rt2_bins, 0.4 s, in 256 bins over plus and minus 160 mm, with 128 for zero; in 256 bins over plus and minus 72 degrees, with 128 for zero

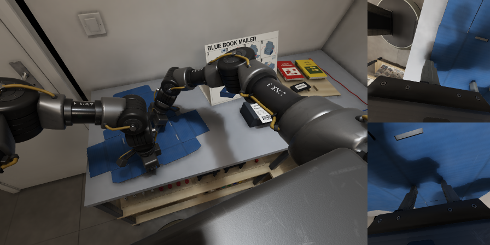R 595 -52 18, -2 48 -88, -100 -5 0, 60. L 402 -12 48, -8 -1 -100, 100 5 -8, 0. Base. Camera 118 -28 669, 56 -23 -80, -37 -93 0

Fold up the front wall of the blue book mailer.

0 126 127 121 126 129 127 116 115 129 108 129 127 127 255 128 128 128
